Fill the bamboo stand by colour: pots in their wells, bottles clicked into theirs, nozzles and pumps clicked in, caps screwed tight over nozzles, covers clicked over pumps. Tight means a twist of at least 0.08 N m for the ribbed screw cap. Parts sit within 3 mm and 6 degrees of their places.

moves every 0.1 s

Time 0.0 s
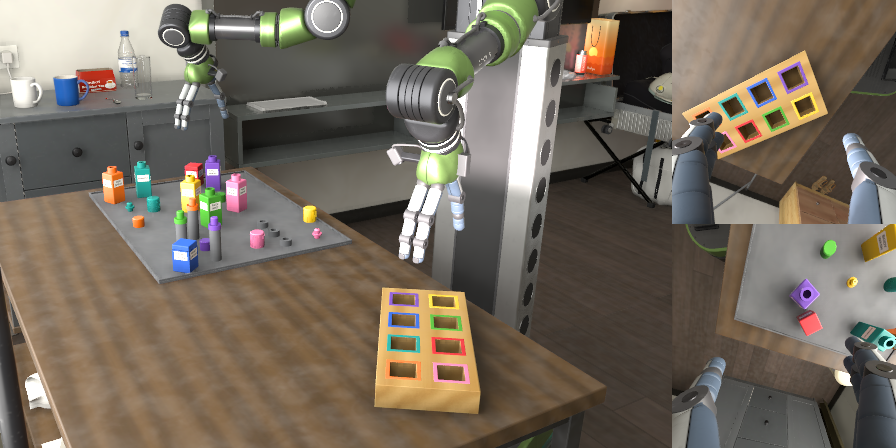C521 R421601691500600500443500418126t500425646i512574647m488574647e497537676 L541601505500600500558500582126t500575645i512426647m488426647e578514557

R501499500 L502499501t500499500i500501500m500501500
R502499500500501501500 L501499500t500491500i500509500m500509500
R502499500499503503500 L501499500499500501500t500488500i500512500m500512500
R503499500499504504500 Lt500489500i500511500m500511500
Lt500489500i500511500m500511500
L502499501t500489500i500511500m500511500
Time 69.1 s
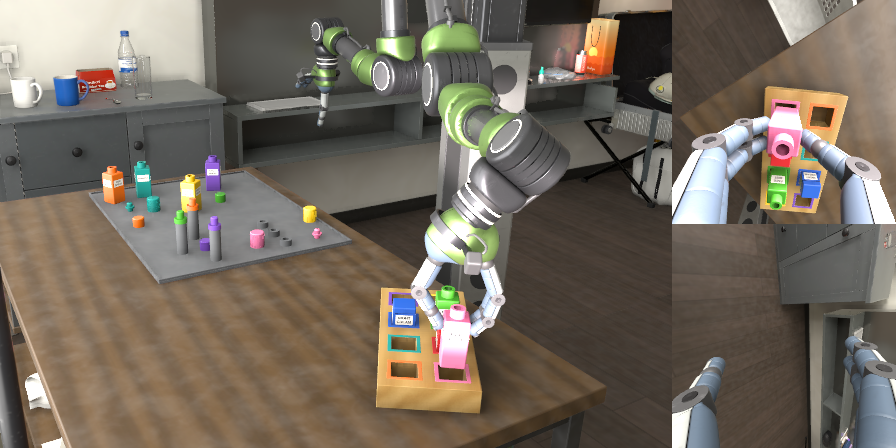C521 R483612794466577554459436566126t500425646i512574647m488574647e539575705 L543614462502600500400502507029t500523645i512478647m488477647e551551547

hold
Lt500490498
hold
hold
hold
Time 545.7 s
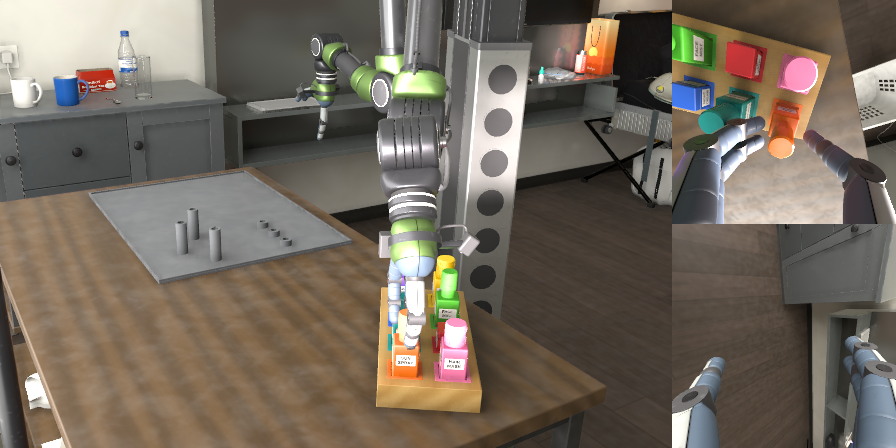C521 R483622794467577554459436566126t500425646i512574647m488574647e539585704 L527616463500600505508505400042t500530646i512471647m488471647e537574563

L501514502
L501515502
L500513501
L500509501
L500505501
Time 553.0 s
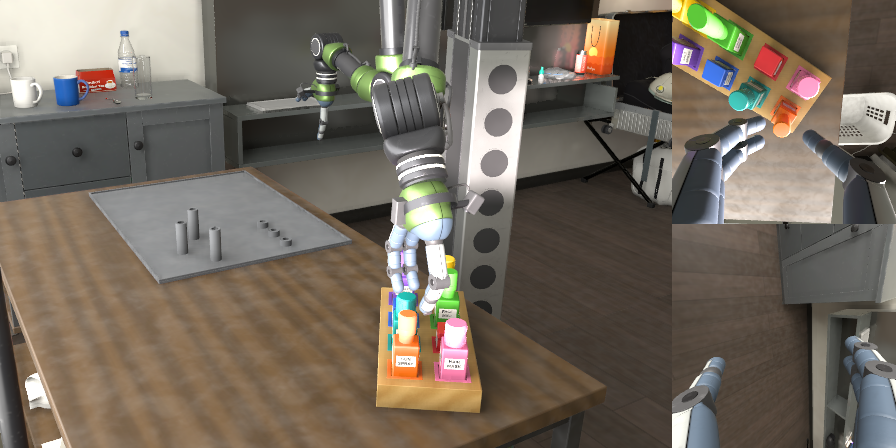C521 R483622794467577554459436566126t500425646i512574647m488574647e539585704 L530603464497600506543507410041t500529646i512472647m488472647e536571558

L505492501500456500500
L506493501500456500500
L507493502500456500500
L508493502500457499500
L508493501500457499500
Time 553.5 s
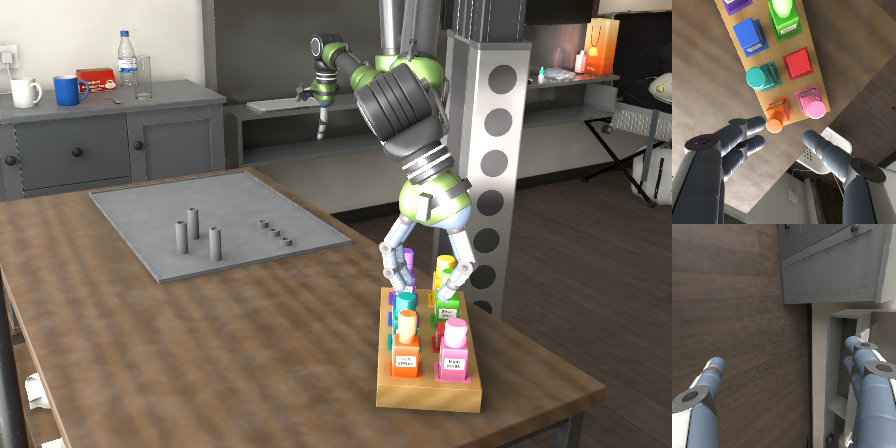C521 R483622794467577554459436566126t500425646i512574647m488574647e539585704 L532601464494600503590506456040t500529646i512472647m488472647e534567553

L508494501500457500500
L508494502496456501500
L508495503491457502500
L507495503486464504500
L506497503482471505500
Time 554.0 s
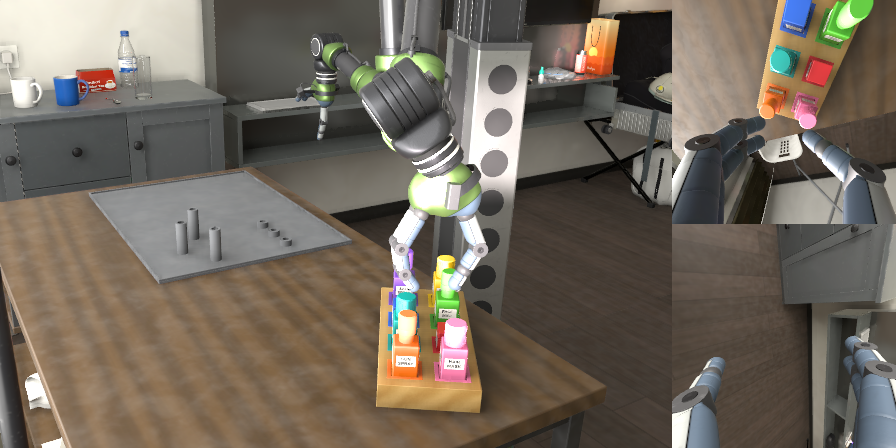C521 R483622794467577554459436566126t500425646i512574647m488574647e539585705 L535599464493599487598509516040t500529646i512472647m488472647e534564550

L506497503480477506500
L505498504479478506500
L506498504477473510500
L507498504475466514500
L508498504475463519500
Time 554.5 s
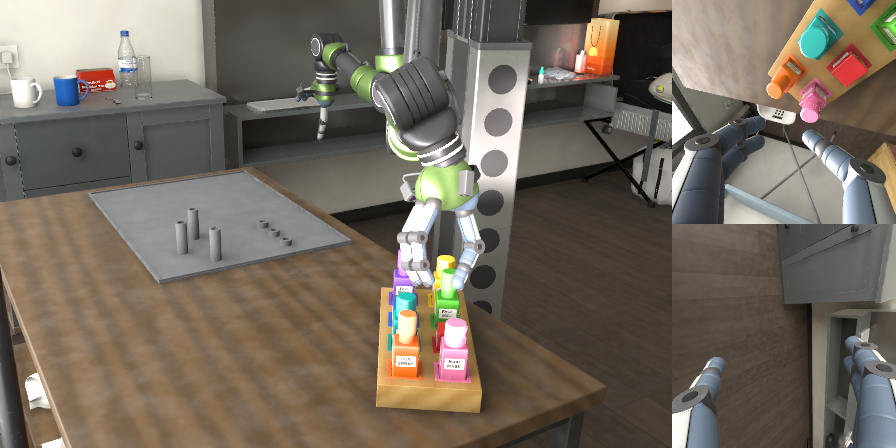C521 R483622794467577554459436566126t500425646i512574647m488574647e539585704 L538598464493587451581534548040t500529646i512472647m488472647e537573562

L509497503477462522500
L509497503482463524500
L509497502486464526500
L509497502490466527500
L509498502493467528500
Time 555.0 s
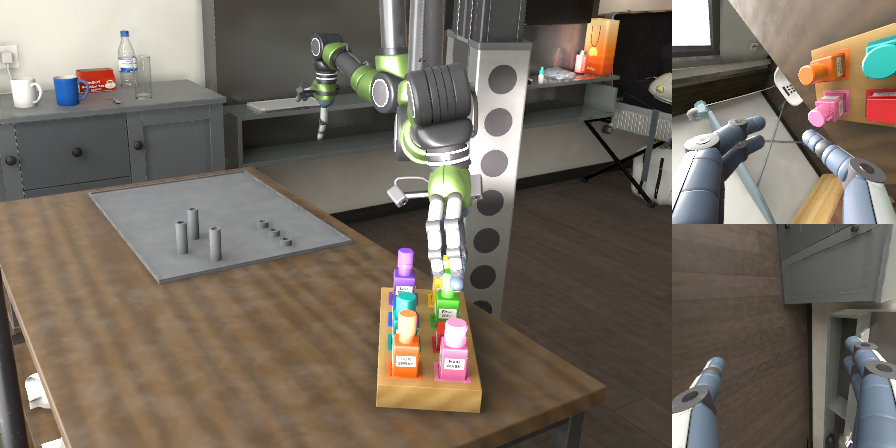C521 R483622794467577554459436566126t500425646i512574647m488574647e539585704 L541597464498570429528569567040t500529646i512472647m488472647e541578571

L509497502496468528500
L509497502498468529500
L509496501501467529500
L509496501504467529500
L509496500507467528500
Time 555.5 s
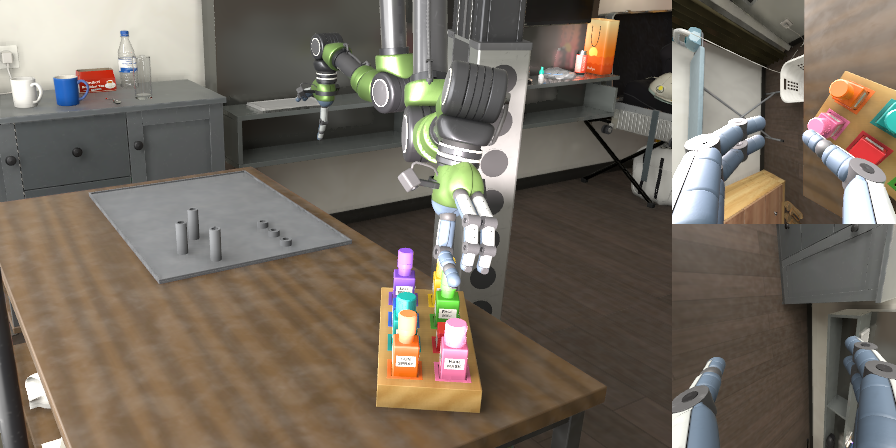C521 R483622794467577554459436566126t500425646i512574647m488574647e539585704 L545596465504570429463567565040t500529646i512472647m488472647e545579572

L509497500509467527500
L509496499513465526500
L509496499518464524500
L509495499521462522500
L509495499523462520500
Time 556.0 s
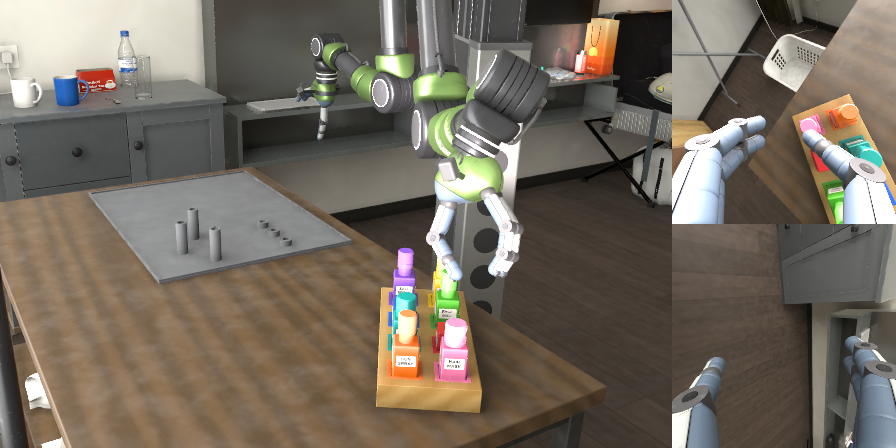C521 R483622794467577554459436566126t500425646i512574647m488574647e539585704 L549595464508587452414531541040t500529646i512472647m488472647e549575564

L507496500523467515500
L506496500522472510500
L505497500521477507500
L505497499521477506500
L506497499519471506500
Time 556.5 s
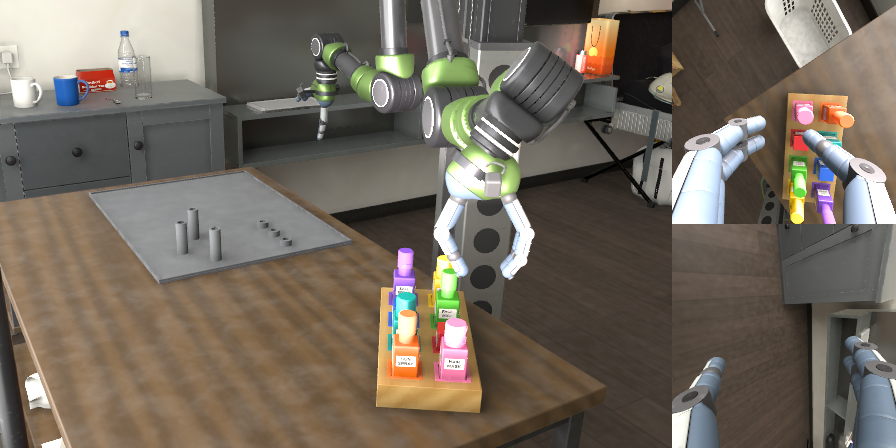C521 R483622794467577554459436566126t500425646i512574647m488574647e539585704 L551594464508599487401509507040t500529646i512472647m488472647e552566552

L507497499516466504500
L506498500510473502500
L503498501505486501500
hold
hold
hold
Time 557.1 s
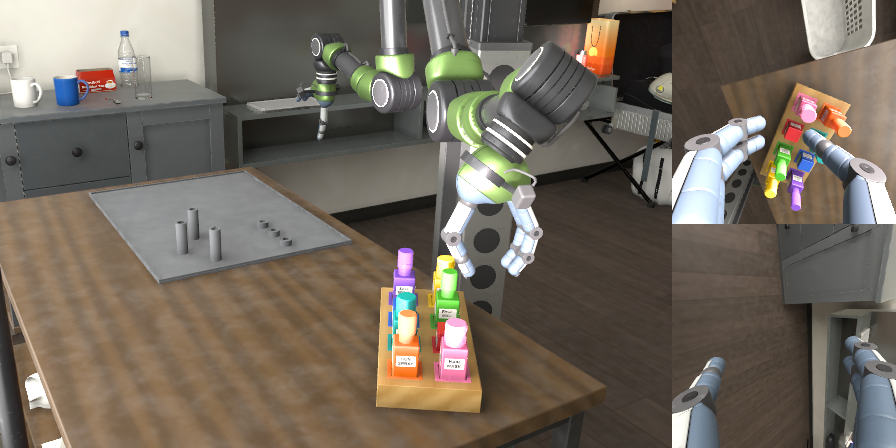C521 R483622794467577554459436566126t500425646i512574647m488574647e539585705 L553593464506600501402506480040t500529646i512472647m488472647e554563548

L503498501500485500500
L506498501500470500500
L509497501500459500500
L509497501499457500500
L509496501499457500500
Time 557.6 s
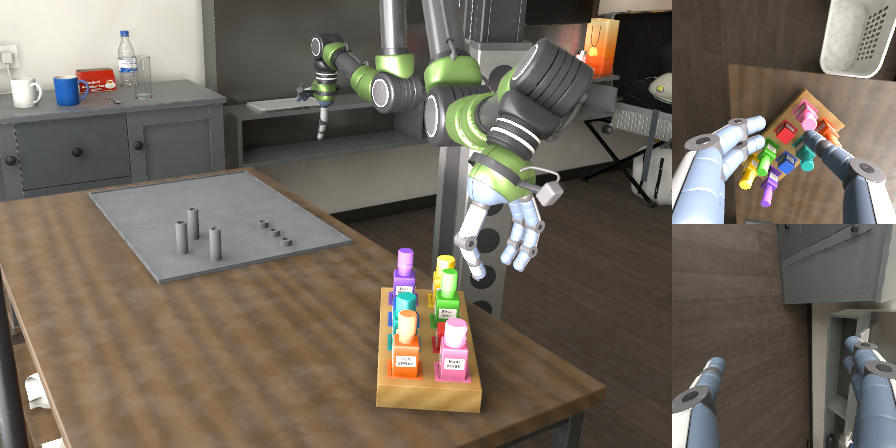C521 R483622794467577554459436566126t500425646i512574647m488574647e539585705 L555593464505600504419507442040t500529646i512472647m488472647e554566552

L508497501499457500500
L508497501500457500500
L508497501500457500500
L508497501500461500500
L507497501500468499500
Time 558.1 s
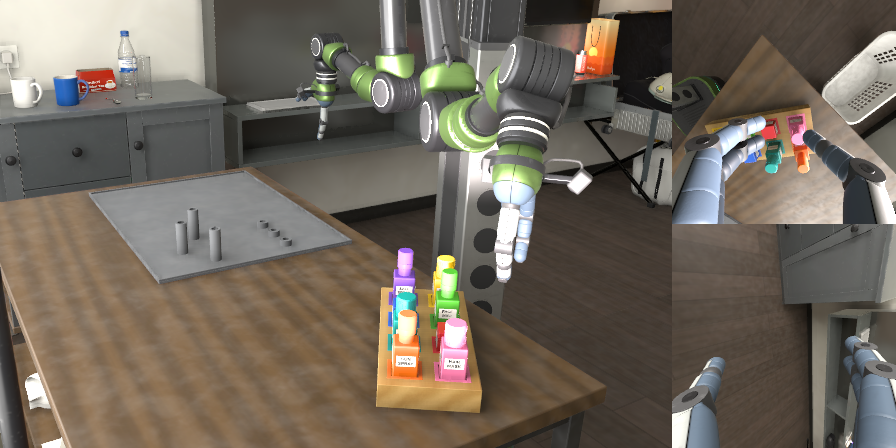C521 R483622794467577554459436566126t500425646i512574647m488574647e539585705 L559592464501600506470506405040t500529646i512472647m488472647e552569556

L505498501500477499500
L503498501500485499500
hold
hold
hold
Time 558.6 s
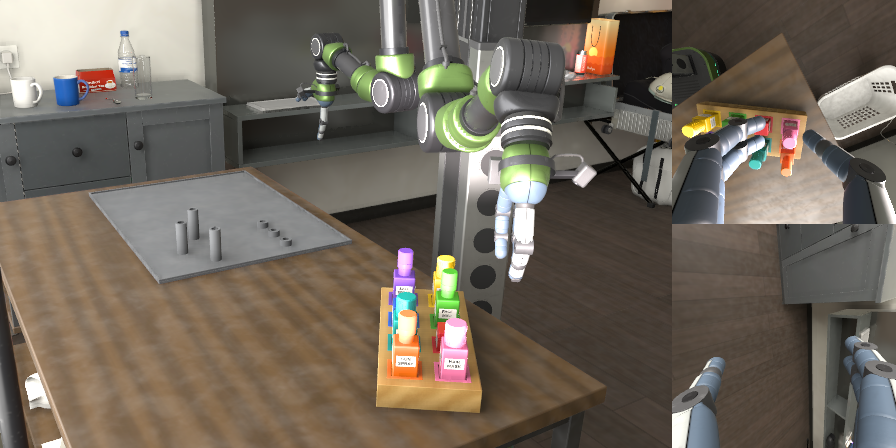C521 R483622794467577554459436566126t500425646i512574647m488574647e539585704 L560592464501600507493507401040t500529646i512472647m488472647e551570556

hold
hold
hold
hold
hold
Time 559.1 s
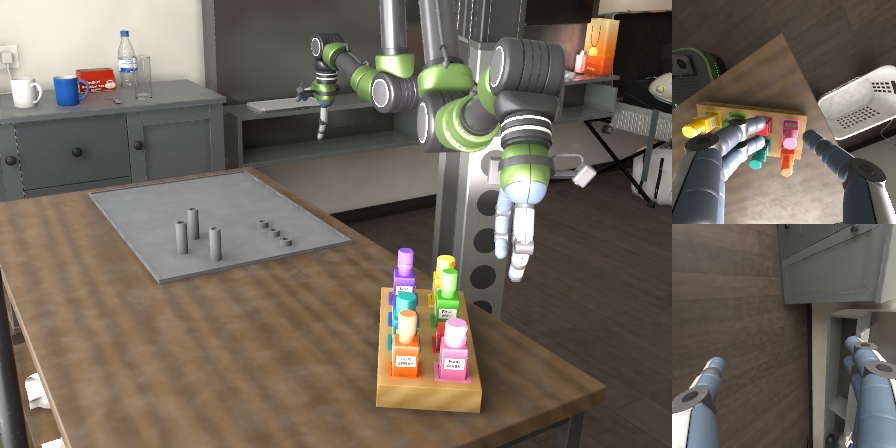C521 R483622794467577554459436566126t500425646i512574647m488574647e539585705 L560592464501600507492507401040t500529646i512472647m488472647e551570557

hold
hold
hold
hold
hold
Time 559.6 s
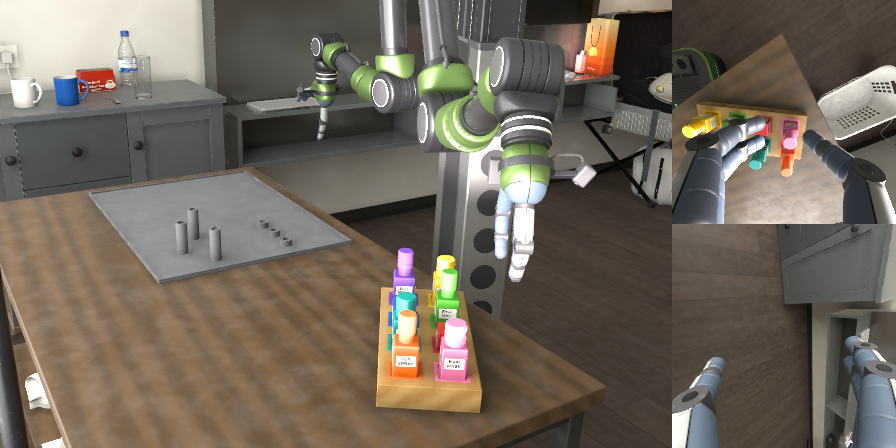C521 R483622794467577554459436566126t500425646i512574647m488574647e539585705 L560592464501600507492507401040t500529646i512472647m488472647e551570556

done
